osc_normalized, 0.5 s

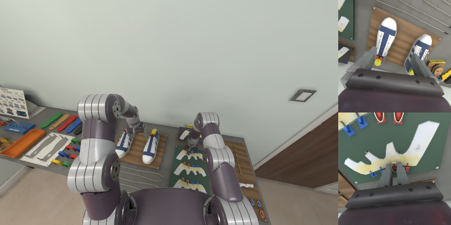R 473 -159 18, 0 0 -100, 23 97 0, 18. L 455 215 251, 0 0 -100, 0 100 0, 94. Base. Camera 26 2 886, 72 2 -69, 2 -100 0

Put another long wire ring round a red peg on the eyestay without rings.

[0.000, 0.000, 0.000, 0.000, 0.000, 0.000, 0.52, 0.000, 0.000, 0.000, 0.000, 0.000, 0.000, -1.00, 0.000, 0.000, 0.000]
